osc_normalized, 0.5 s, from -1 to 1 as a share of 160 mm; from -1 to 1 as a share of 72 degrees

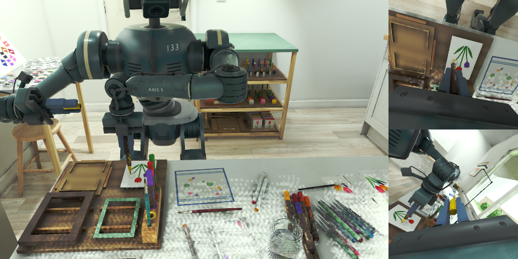R 383 -187 295, 1 100 2, 57 -2 82, 15. L 318 -81 117, -1 0 -100, 0 100 0, 13. Base. Camera 1084 92 601, -88 4 -48, 4 100 0

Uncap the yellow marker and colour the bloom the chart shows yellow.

[0.000, 0.000, 0.000, 0.000, 0.000, 0.000, 1.00, 0.073, -0.014, 0.000, 0.000, 0.000, 0.000, 0.99, 0.000, 0.000, 0.000]
